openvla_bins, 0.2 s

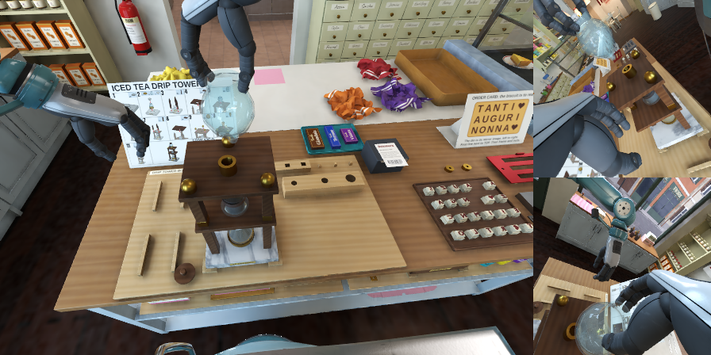R -60 -139 333, 1 63 78, -91 -32 26, 44, tips 14 18 124, 24 77 125, 6 77 125. L -271 -50 452, 0 63 78, -94 27 -22, 36, tips 16 -21 124, 24 -72 125, 6 -72 125. Base. Camera 1443, 0 -63 -78

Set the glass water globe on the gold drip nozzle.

120 142 132 128 128 128 79 128 128 128 128 128 128 128 128 128 128 128 128 128 128 128 94 128 128 128 128 128 128 128 128 128 128 128 128
